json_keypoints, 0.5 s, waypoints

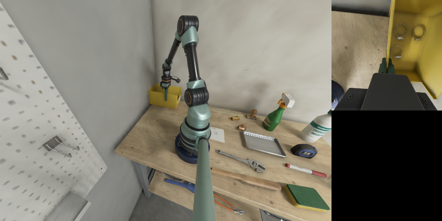R 248 -306 85, 0 -1 -100, 0 -100 1, 3. Camera 9 378 521, 27 -75 -60, -94 -34 0
{"arm": {"points": [247.3, -305.1, 204.5, 247.9, -294.4, 84.5, 247.9, -317.3, 84.6]}}

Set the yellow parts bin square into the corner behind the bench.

{"arm": {"points": [248.1, -306.4, 221.6, 248.6, -268.5, 101.7, 248.4, -344.3, 101.6]}}
